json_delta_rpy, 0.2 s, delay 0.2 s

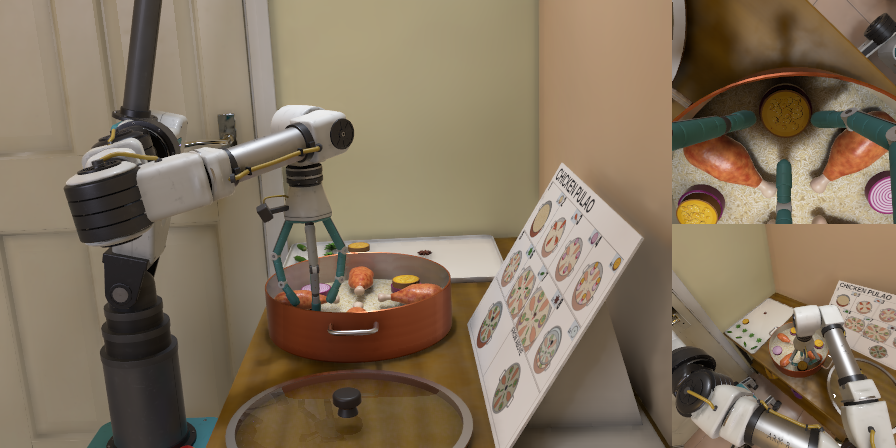R 421 -309 77, 0 0 -100, -16 99 0, 56, tips 0 -37 199, 30 18 200, -27 15 200. Base. Camera 563 -1601 549, -7 96 -25, 100 6 -7

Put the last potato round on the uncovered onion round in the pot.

{"arm": {"position": {"x": 38.2, "y": 20.1, "z": 4.9}, "rotation": {"roll": 0.2, "pitch": -0.6, "yaw": 0.1}, "grip": 0.33}}
